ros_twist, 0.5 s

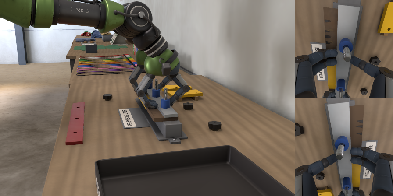R 480 -118 48, 1 0 -100, -100 -1 -1, 26, tips 0 -21 128, 12 22 129, -12 22 129. L 480 37 49, 1 0 -100, 100 0 1, 25, tips 0 21 127, 12 -22 130, -12 -22 130. Base. Camera 307 -892 280, 16 95 -25, 98 -17 -1

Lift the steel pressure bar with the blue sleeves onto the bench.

right_twist: {linear: {x: 0.001, y: 0.000, z: 0.038}, angular: {x: 0.00, y: -0.23, z: 0.01}}
right_gripper: {position: 0.007}
right_thumb: {thumb_x: 0.000, thumb_y: 0.003, thumb_z: -0.001}
right_index: {index_x: 0.000, index_y: -0.003, index_z: 0.000}
right_middle: {middle_x: 0.000, middle_y: -0.003, middle_z: 0.000}
left_twist: {linear: {x: -0.001, y: 0.000, z: 0.037}, angular: {x: -0.01, y: -0.22, z: 0.00}}
left_gripper: {position: 0.007}
left_thumb: {thumb_x: 0.000, thumb_y: -0.003, thumb_z: 0.003}
left_index: {index_x: 0.000, index_y: 0.003, index_z: -0.001}
left_middle: {middle_x: 0.000, middle_y: 0.003, middle_z: -0.002}
cmd_vel: {linear: {x: 0.000, y: 0.000}, angular: {z: 0.000}}
